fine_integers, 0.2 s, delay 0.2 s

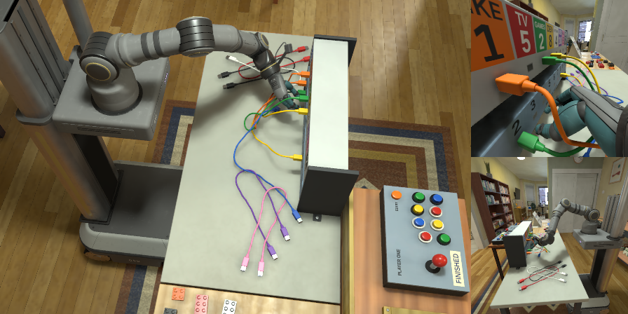R 580 103 88, 73 1 -68, 0 -100 0, 14, tips 12 20 105, 14 58 106, 5 37 62. Base. Camera 491 -824 1262, -6 51 -86, 99 12 0
57992,10268,8781,-28738,-9,-12556,1415,1239,2035,10472,1383,5756,10583,546,3664,6211,0,0,0

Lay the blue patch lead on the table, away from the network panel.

56204,10270,11167,-28731,1,-12555,1667,1256,1875,10467,1286,5989,10563,547,3636,6261,21,7,0
